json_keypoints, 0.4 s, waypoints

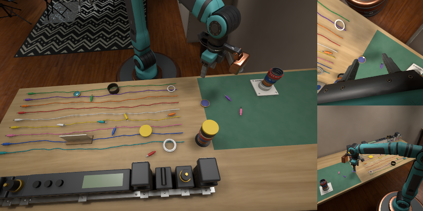R 454 356 910, 0 0 -100, -73 68 0, 68. Base. Camera 961 160 1432, -52 -5 -85, -2 100 -5
{"arm": {"points": [454.9, 355.4, 1030.2, 486.7, 325.7, 910.0, 422.3, 385.8, 910.4]}, "base": [0.0, 0.0, 0.000]}

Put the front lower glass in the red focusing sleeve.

{"arm": {"points": [460.4, 181.4, 1006.3, 494.9, 154.4, 886.2, 425.0, 207.9, 886.3]}, "base": [-0.1, -0.1, 0.000]}
